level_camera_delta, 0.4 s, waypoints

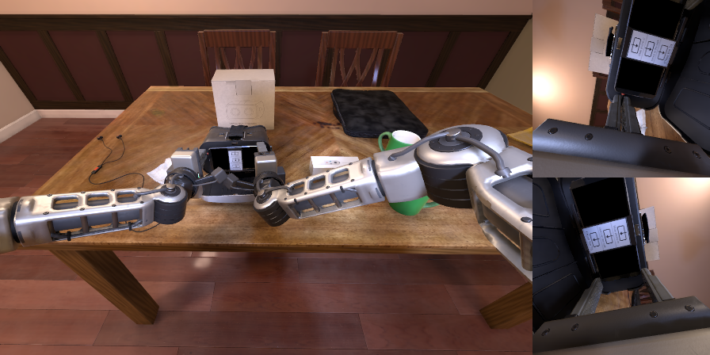R -14 372 497, -13 17 98, -2 -99 17, 69. L -172 355 491, 5 17 98, 1 99 -17, 4. Head -1 42. Camera 448, 0 66 75, 100 0 0

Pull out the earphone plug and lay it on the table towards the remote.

R519501506500506500490 L469499503501490502496 E501500
